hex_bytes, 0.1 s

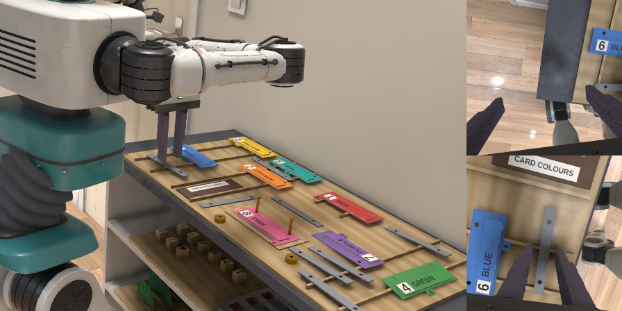R -98 548 1419, 1 100 -1, -75 0 -67, 35. L -233 446 1586, 0 100 0, 79 0 -61, 128. Base. Camera 1399, 4 35 94, 99 -11 0

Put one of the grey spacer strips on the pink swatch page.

7F580280C800800800B94800800800800800800000800800800
